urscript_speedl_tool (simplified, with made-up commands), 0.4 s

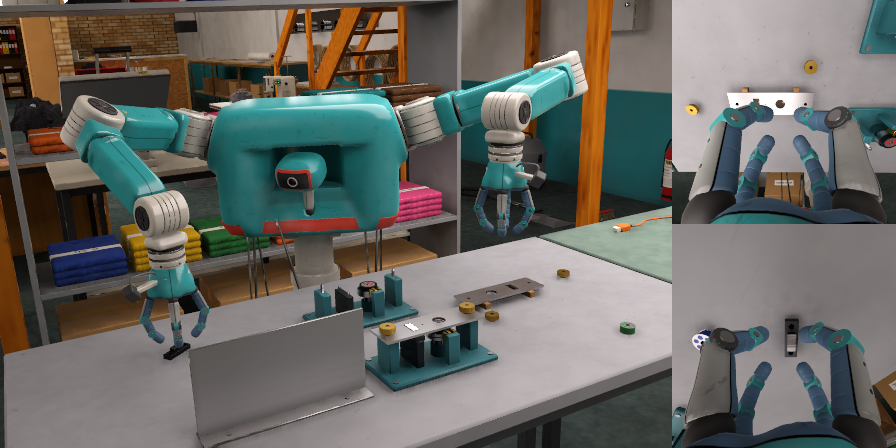R -296 481 1037, 1 100 0, -27 1 96, 45, tips 0 -29 123, 29 0 123, 0 29 123, -29 0 123. L 295 358 1177, 0 100 1, -32 1 -95, 33, tips 0 23 123, 23 0 123, 0 -24 123, -23 0 123. Camera 522, -1 28 96, 100 5 0

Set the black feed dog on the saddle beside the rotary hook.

right: speedl(in_tool([0.014, 0.016, 0.040, 0.00, 0.00, -0.02]), a=5)
right: rq_move(164)
right: set_thumb([0.000, 0.000, 0.000])
right: set_index([0.000, 0.000, 0.000])
right: set_middle([0.000, 0.000, 0.000])
right: set_ring([0.000, 0.000, 0.000])
left: speedl(in_tool([0.000, 0.000, 0.000, 0.00, 0.00, 0.00]), a=5)
left: rq_move(188)
left: set_thumb([0.000, 0.000, 0.000])
left: set_index([0.000, 0.000, 0.000])
left: set_middle([0.000, 0.000, 0.000])
left: set_ring([0.000, 0.000, 0.000])
